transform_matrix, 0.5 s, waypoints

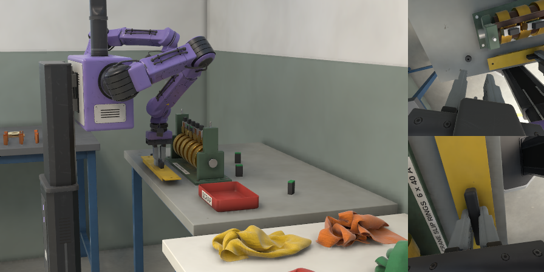R 274 21 863, 0 0 -100, -100 7 0, 15. L 396 253 1123, 0 0 -100, -48 -88 0, 30. Base. Camera -384 -2103 1356, 36 92 -17, 93 -37 0
right matrix: -0.068 -0.998 -0.002 0.274 -0.998 0.068 -0.003 0.021 0.004 0.002 -1.000 0.863; gripper: 0.015
left matrix: 0.876 -0.483 0.003 0.396 -0.483 -0.876 0.002 0.253 0.002 -0.003 -1.000 1.123; gripper: 0.030
base: 0.000 0.000 0.000

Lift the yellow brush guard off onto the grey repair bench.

right matrix: -0.067 -0.998 -0.001 0.274 -0.998 0.067 -0.002 0.022 0.002 0.001 -1.000 0.854; gripper: 0.000
left matrix: 0.872 -0.490 0.001 0.396 -0.490 -0.872 -0.001 0.252 0.001 0.000 -1.000 1.123
